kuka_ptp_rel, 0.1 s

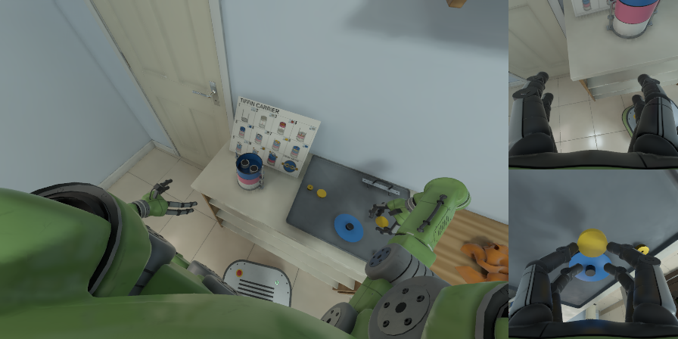R joints 38 -16 94 15 48 -124 164, 412 -430 84, -3 14 -99, -93 -36 -2, 40, tips 19 -29 147, 18 27 146, -18 25 146, -18 -25 146. L joints 72 -57 74 85 91 -125 42, 330 374 134, 69 -24 -68, -44 -89 -13, 126, tips 18 74 147, 18 -74 147, -18 -74 147, -18 74 147. Torso joints 748. Base. Camera 102 14 763, 55 12 -83, 21 -98 0

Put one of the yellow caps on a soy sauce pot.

R: PTP_REL {A1 -3.11, A2 2.56, A3 -1.26, A4 -0.90, A5 0.01, A6 0.11, A7 -0.50}
R: GRIP(25.8)
